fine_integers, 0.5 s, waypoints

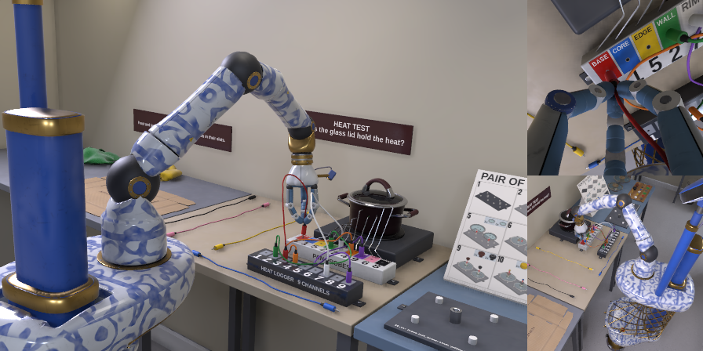R 534 -181 98, -11 -14 -98, -93 -33 15, 3, tips 0 -10 147, 9 5 148, -7 4 147. Base. Camera -822 -814 590, 84 48 -24, 50 -87 4
53365,-18085,9752,24293,-16981,-189,291,0,-960,14673,920,530,14758,-688,437,14653,0,0,0

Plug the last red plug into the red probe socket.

53408,-18172,9505,24920,-17430,-37,0,0,-1002,14672,-86,-26,14180,-696,417,14646,-8,15,1
